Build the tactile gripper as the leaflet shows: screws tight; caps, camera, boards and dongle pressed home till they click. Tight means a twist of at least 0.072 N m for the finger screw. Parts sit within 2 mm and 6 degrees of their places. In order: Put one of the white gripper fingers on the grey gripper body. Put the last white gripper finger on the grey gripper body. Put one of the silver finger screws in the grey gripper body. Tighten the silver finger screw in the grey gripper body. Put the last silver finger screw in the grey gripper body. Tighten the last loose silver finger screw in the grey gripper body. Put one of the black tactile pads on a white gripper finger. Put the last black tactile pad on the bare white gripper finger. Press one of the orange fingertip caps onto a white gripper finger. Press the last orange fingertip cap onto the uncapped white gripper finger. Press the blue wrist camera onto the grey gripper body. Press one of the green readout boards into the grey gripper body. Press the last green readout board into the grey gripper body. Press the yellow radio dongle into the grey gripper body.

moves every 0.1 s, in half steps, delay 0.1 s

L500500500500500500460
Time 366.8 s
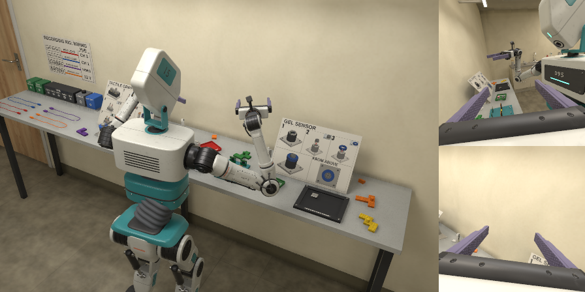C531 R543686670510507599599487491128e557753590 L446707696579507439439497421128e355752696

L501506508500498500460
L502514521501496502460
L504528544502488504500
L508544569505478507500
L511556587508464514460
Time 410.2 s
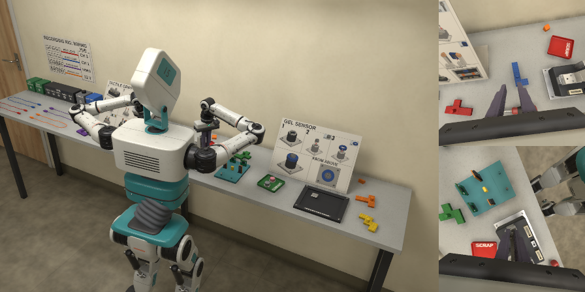C531 R484767688496600502411497455008e543714639 L409761728521590538588500452030e323716687

hold
hold
R500500500498526501500
R500500500496570502500
R500500500496600502500
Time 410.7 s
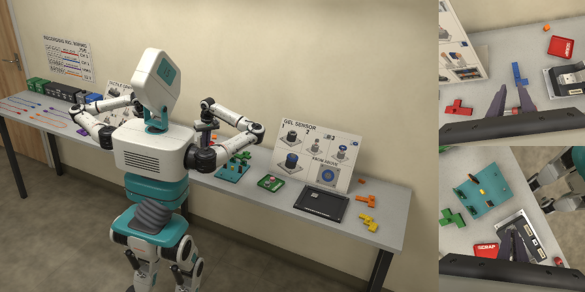C531 R484767688496600502402496478007e543714639 L409761728521590538588499452030e323716687

R500500500495610504500e503492497
R500500500495612504500
R500500500495612504500
R500500500494610502500
R500500500494610502500
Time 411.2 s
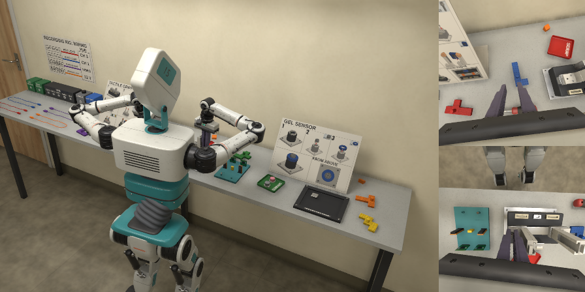C531 R484767688496600502432496573007e543713639 L409761728521590538588500452030e323716687

R500500500495610504500
R500500500497612503500e501490497
R500500500494612502500
R500500500494610502500
R500500500494610502500
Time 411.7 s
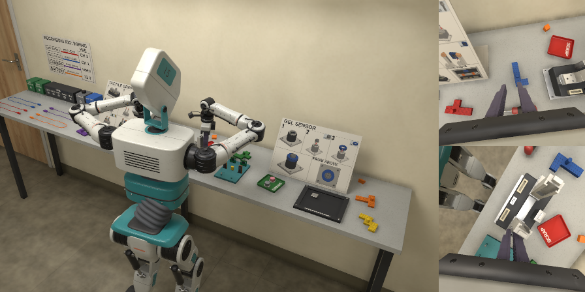C531 R484767688496600502529499596007e543711639 L409761728521590538588499452030e323716687

R500500500497612503500
R500500500497612503500e504486494
R500500500494610502500
R500500500494610502500
R500500500494610502500
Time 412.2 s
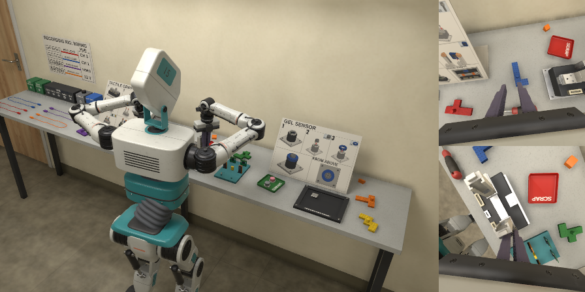C531 R484767688496600502597503523007e543708638 L409761728521590538588499452030e323716687

R500500500495612504500
R500500500495612504500
R500500500494610502500
R500500500494610502500
R500500500496612502500e502484495
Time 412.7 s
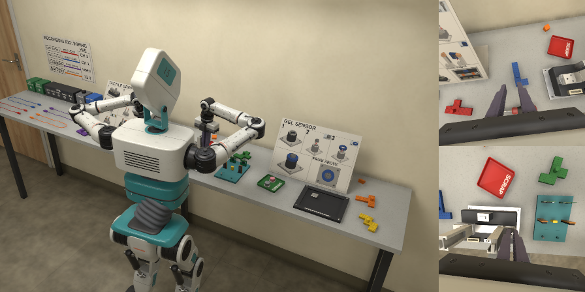C531 R484767688496600502569504427007e544706638 L409761728521590538588500452030e323716687

R500500500496612502500
R500500500494610502500
R500500500495610504500
R500500500496586502500
R500500500498542501500
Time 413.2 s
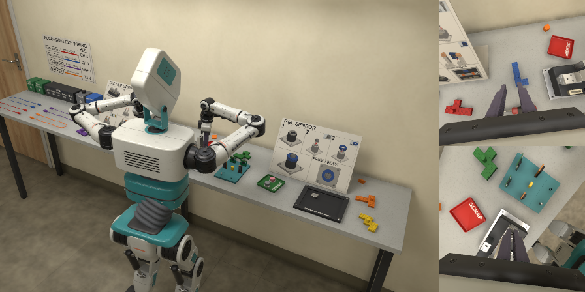C531 R484767688496600503479502402007e543703637 L409761728521590538588500452030e323716687

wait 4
R500502500
hold
hold
R500502500500500500515
R500502500500500500505
hold
hold
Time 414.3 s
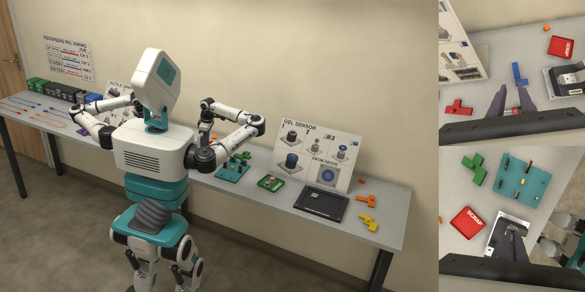C531 R484768688496600503474501403022e543703637 L409761728521590538588500452030e323716687

hold
hold
hold
hold
R500500500500476500500
R500500500502434499500
